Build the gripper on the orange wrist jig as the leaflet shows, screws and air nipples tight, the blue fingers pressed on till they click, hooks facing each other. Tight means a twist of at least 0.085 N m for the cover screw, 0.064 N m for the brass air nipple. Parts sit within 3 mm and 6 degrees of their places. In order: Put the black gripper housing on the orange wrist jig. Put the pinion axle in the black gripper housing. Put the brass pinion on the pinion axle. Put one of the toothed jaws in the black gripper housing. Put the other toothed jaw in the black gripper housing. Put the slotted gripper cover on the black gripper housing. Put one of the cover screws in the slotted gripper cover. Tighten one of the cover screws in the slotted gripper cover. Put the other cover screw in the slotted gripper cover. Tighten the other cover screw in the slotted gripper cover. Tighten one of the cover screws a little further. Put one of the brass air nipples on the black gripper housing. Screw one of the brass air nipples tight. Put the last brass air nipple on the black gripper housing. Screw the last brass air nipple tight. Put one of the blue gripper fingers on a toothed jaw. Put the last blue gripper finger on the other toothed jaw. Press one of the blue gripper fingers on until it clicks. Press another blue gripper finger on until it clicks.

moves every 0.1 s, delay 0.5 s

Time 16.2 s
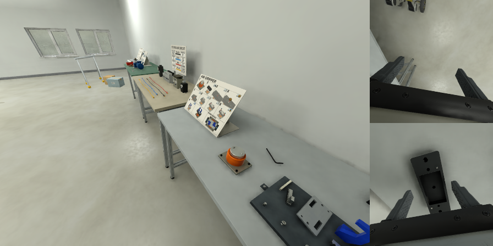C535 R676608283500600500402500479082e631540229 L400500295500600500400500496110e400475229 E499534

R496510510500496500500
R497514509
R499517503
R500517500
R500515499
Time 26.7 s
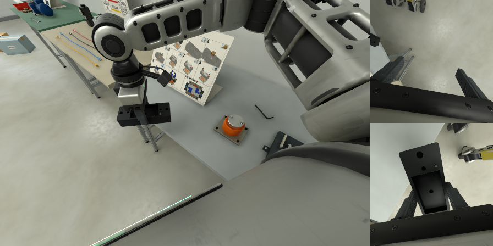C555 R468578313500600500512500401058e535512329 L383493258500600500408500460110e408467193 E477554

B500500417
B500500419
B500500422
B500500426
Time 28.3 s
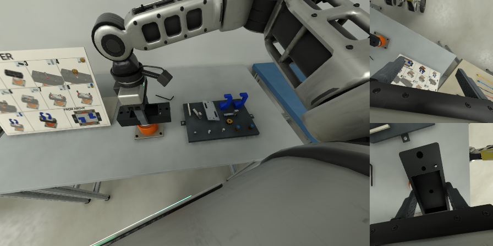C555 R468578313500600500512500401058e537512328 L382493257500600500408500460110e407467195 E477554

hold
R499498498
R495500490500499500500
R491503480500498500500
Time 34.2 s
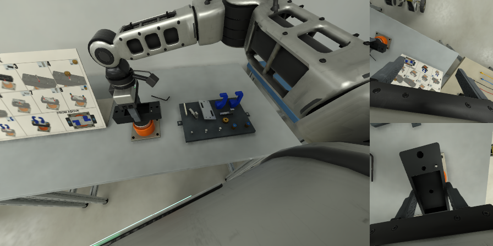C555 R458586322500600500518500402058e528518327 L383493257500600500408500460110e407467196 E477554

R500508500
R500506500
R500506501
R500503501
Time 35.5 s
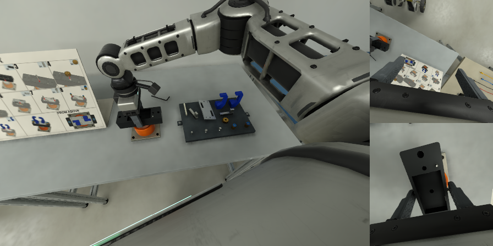C555 R457593322500600500517500402072e527522327 L383493257500600500408500460110e407467196 E477554

R516470498
R533475495e532480505
R545487494
R551499493
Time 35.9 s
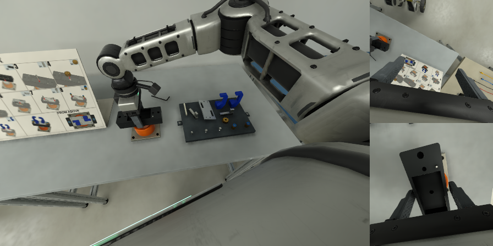C555 R458591322500600500517500402072e528521327 L383493257500600500408500460110e407467196 E477554

R553507493
R553509493
R553512493e550503496
R551516494e548505493
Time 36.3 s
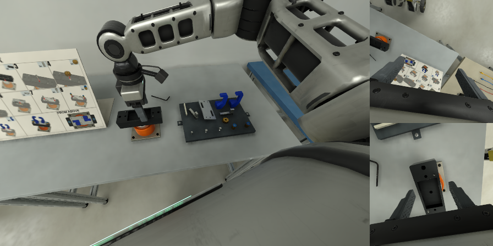C555 R469581321500600500517500402072e540514329 L383493257500600500408500460110e407467196 E477554

R543526494e540512493
R534536495e529517494
R521536497
R510530499
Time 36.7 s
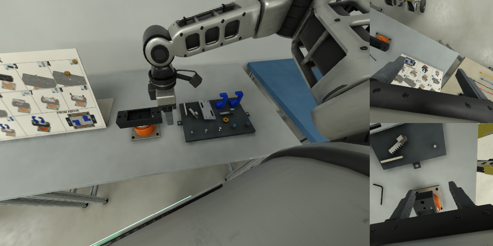C555 R492585318500600500518500402072e562515329 L383493257500600500408500460110e407468196 E477554

R503517500
hold
hold
hold
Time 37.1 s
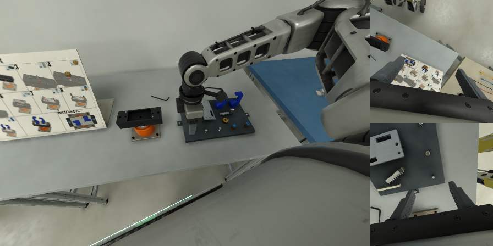C555 R507598316500600500518500402072e574521327 L382493257500600500408500460110e407468196 E477554

R499507498500500500460
R499514496500500500460
R499517496500500500461
R499514498
R500508500
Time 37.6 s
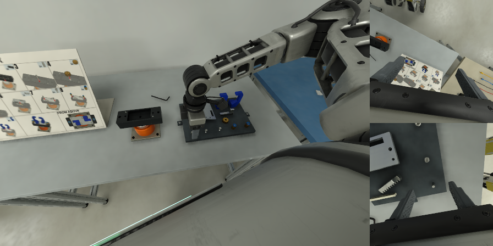C555 R507602316500600500517500402072e574523327 L383493257500600500408500460110e407467196 E477554

hold
hold
hold
R500500499500500500478
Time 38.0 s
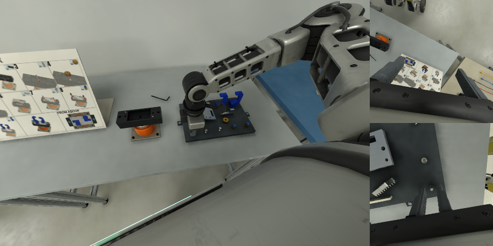C555 R507608315500600500518500402022e573527328 L383493257500600500408500460110e407467196 E477554

hold
hold
hold
R500493500
R499480500
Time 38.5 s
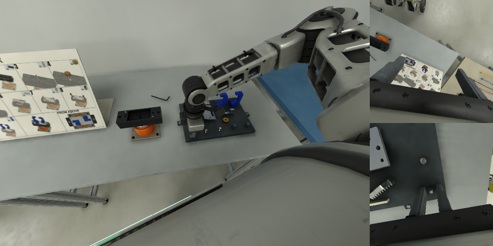C555 R507609315500600500518500402022e573527328 L383493257500600500408500460110e407468196 E477554

R495466501
R487455502e494475500
R476454504e481473503
R465460506
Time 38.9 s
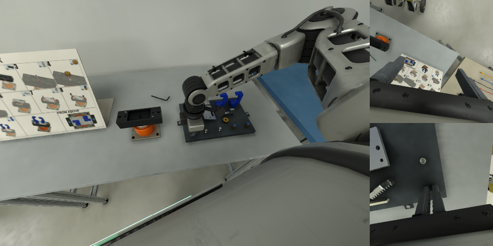C555 R507609315500600500518500402007e573527328 L383493257500600500408500460110e407467196 E477554

R456469507
R450477507
R447482508
R447484508
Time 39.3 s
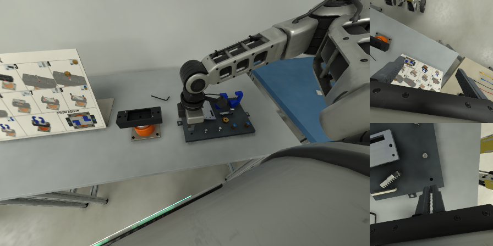C555 R502591316500600500517500402007e570517328 L383492257500600500408500460110e407467196 E477554

R447490508e451496496
R448500508
R458512507
R475523504
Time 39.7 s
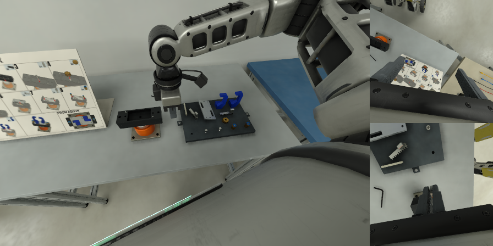C555 R484581318501600500518500402007e551513330 L383493257500600500408500460110e407467196 E477554

R490523502
R498513501
hold
hold
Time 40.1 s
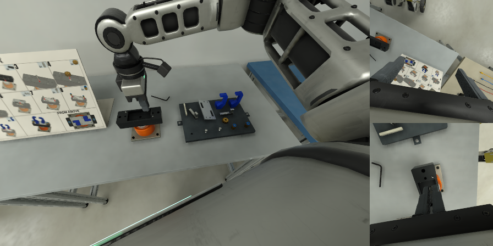C555 R462579321501600499518499402007e531514327 L383493257500600500408500460110e407468196 E477554

hold
R500504500
R500508500
R500510500
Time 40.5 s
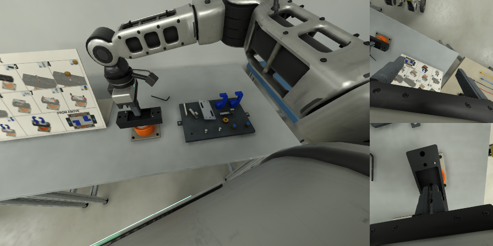C555 R458585322500600500518500402007e528518327 L383493257500600500408500460110e407468196 E477554

R500509501
R500508501
R500507500
hold
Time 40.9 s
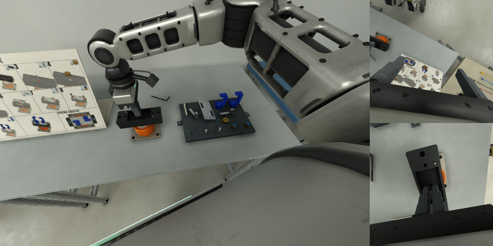C555 R458588322500600500518500402007e528519327 L383493257500600500408500460110e407468196 E477554

hold
R500501500500500500510
R500501500500500500508
hold
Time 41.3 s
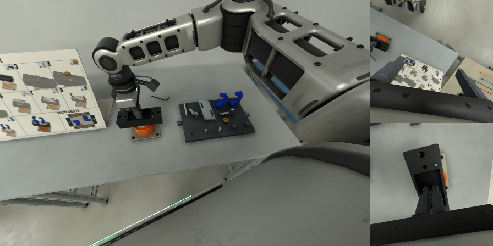C555 R458591322500600500518500402007e528521327 L383493257500600500408500460110e407468196 E477554

hold
R501497499
R503485500
R508472501500498500500e511482501
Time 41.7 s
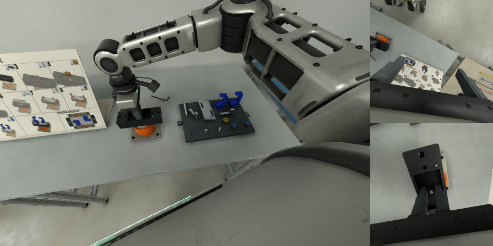C555 R458591322500600500517500402015e528521327 L383493257500600500408500460110e407468196 E477554

R526474503500491500500e526480504
R544485505500484500500
R554498506500479500500
R555507506500477500500
R555512505499475499500
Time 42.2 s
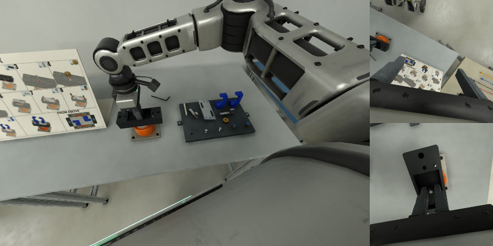C555 R459585322500600500519500402015e530517327 L383493257500600500408500460110e407468196 E477554

R556513506499475499500e554505495
R556513506500475500500
R555513506500475500500
R555513505500475499500
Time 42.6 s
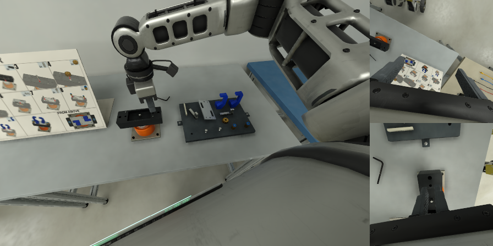C555 R477582324500600501541501409015e551515330 L383493257500600500408500460110e407468196 E477554

R555513506500475499500
R555512506500475499500
R555513506500475499500e546507470
R555515505500477500500e543507466
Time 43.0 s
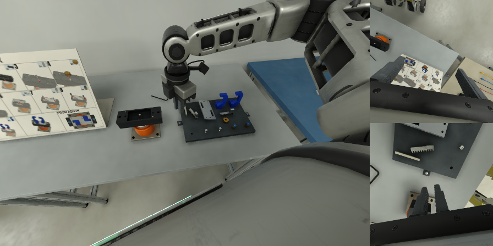C555 R500587327499600500571501430015e574518327 L383493257500600500408500460110e407467196 E477554

R551518505500479500500
R540521504500486499500
R525521503500492499500
R512514502
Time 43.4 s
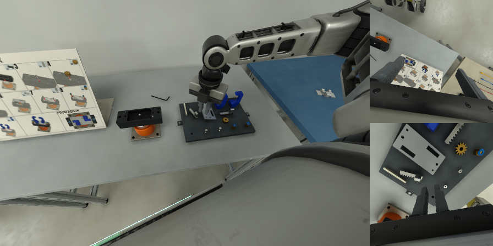C555 R527593330500600500593500464015e596523316 L383493257500600500408500460110e407468196 E477554

hold
hold
hold
hold
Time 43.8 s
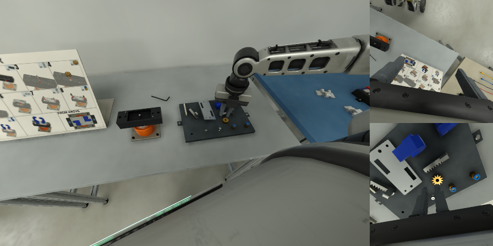C555 R543601332500600500599500485015e607526305 L383493257500600500408500460110e407468196 E477554

R500500500500500500524
hold
hold
hold
R500501500
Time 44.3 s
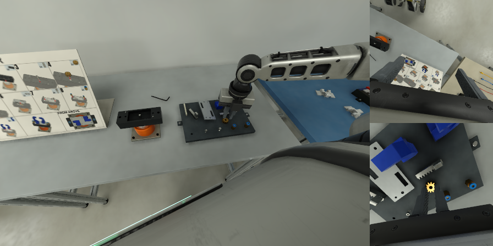C555 R545603332500600500599500486015e608527305 L383493257500600500408500460110e407468196 E477554

R499507499500501500500
R498514498500502500500
R499516498
R500514499
R500508500
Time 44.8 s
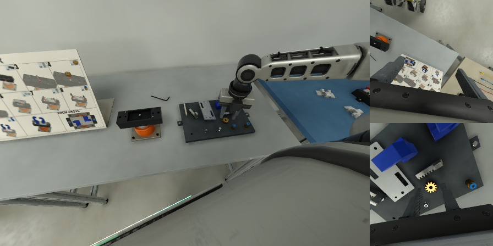C555 R545603332500600500599500486039e608527305 L383493257500600500408500460110e407468196 E477554

hold
hold
R500500500500500500461
hold
